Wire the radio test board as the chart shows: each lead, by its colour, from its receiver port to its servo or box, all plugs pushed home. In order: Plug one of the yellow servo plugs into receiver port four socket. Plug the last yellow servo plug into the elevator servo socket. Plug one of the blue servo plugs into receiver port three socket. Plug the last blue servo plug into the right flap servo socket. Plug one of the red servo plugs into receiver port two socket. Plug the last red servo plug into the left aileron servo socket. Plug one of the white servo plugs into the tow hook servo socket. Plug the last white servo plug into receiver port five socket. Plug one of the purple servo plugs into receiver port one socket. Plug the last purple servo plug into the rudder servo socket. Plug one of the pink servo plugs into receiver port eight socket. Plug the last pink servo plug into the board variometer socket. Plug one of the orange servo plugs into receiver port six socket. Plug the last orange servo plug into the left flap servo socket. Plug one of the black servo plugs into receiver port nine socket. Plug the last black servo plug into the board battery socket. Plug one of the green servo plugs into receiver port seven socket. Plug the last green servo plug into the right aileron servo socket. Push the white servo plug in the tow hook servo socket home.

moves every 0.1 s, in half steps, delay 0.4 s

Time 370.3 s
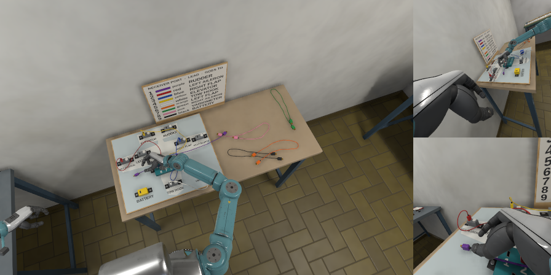C564 R419825364428557460451500587011t515529624i515565626m506544574e527796323 L330778294530595506463517409015t515474624i515432625m507456575e320768208

hold
hold
R483502489e490492505
R465504481e480490509
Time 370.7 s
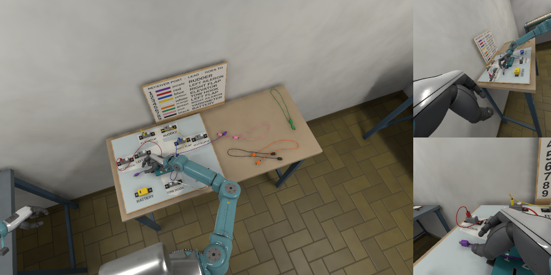C564 R419827364428557460452500587011t515529624i515565626m506544574e526797323 L330778294530595506463517409015t515474624i515432625m507456575e320768208

R462508478
R468514483
R477516488
R484520492
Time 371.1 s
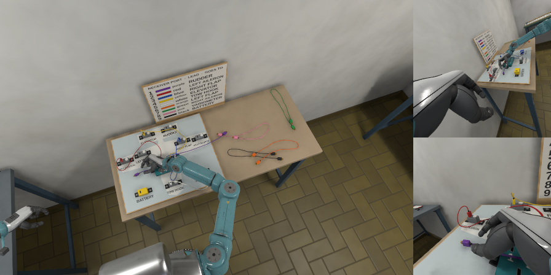C564 R415827362428557460451500587011t515529624i515565626m506544574e524796324 L330778294530595506463517409015t515474624i515432625m507456575e320768208

R492520495
R495518497
hold
R500504500
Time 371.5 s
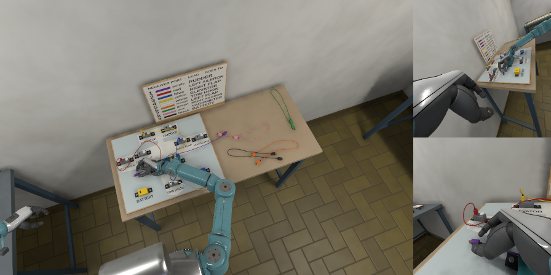C564 R410830359428557460451500587011t515529624i515565626m506544574e521797324 L330778294530595506463517409015t515474624i515432625m507456575e320768208

hold
hold
Rt499504500i500494500
hold
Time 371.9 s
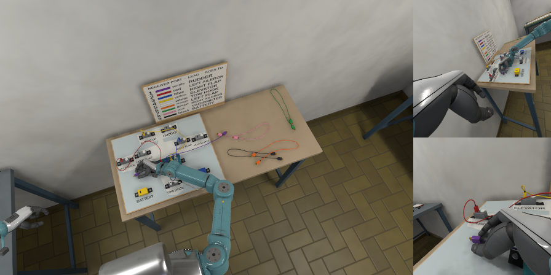C564 R409833358428557460452500587011t516529624i515565626m506544574e520798324 L330778294530595506463517409015t515474624i515432625m507456575e320768208

Rt499504500i500494500
Rt500504500i501493499
Rt499504500i501493500
Rt499504500i501494500
Rt499502500i500497500
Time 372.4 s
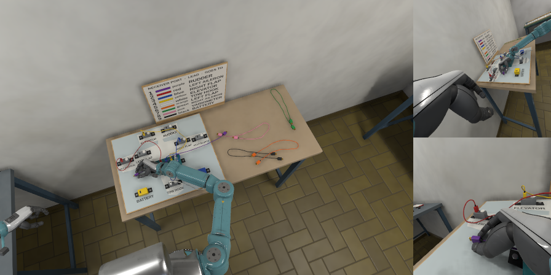C564 R409833358428557460452500587006t516531624i515561626m506544574e520799324 L330778294530595506463517409015t515474624i515432625m507456575e320768208

Rt499505499i501495498
Rt500510497i502490496m500500497
Rt500514495i502487494
Ri502488495m500500497
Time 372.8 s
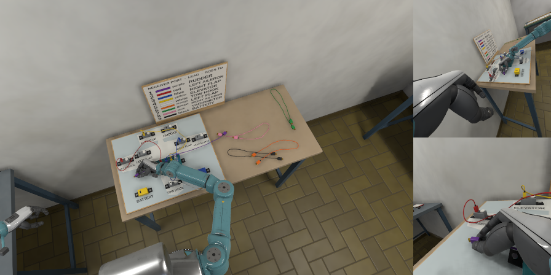C564 R409833358428557460452500587001t516533625i516556626m506544574e520798324 L330778294530595506463517409015t515474624i515432625m507456575e320768208

Rt500515495i502487495m500500497
Rt499514496m500500497
Rm500500497
hold
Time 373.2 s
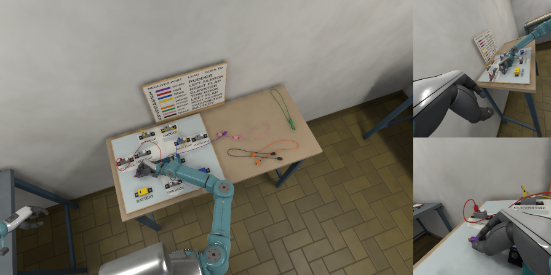C564 R409833358428557460452500587000t517535624i516554625m506544571e520799324 L330778294530595506463517409015t515474624i515432625m507456575e320768208

Rm500500497
hold
Rt501520493i504480492m500500497
Rt501522491i504478490m500500497
Rt501523491i504477490
Rm500501498
Rt500519493i503480492
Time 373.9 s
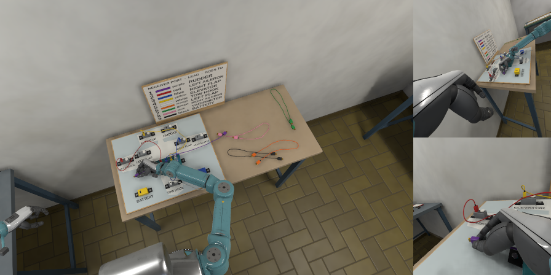C564 R409833358428557460452500587000t517535625i516554626m507544566e520798324 L330778294530595506463517409015t515474624i515432625m507456575e320768208

Rt501521492i503478490
Rt501522491i503477489
hold
R502492501503498499500
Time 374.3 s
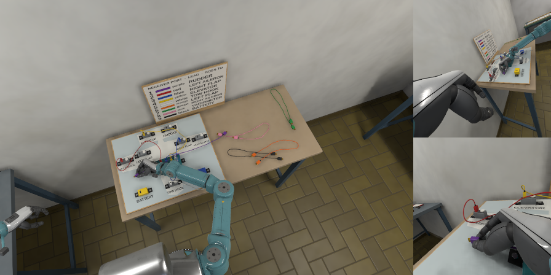C564 R409833358428557460452500587000t517535624i518554626m507545563e520799324 L330778294530595506463517409015t515474624i515432625m507456575e320768208

R505476503506496499500
R508464505512492496500t501520493i503481492
R510466506521484492500t501513496i502487495m500500499
R512472507528480489500t500511497i501489496
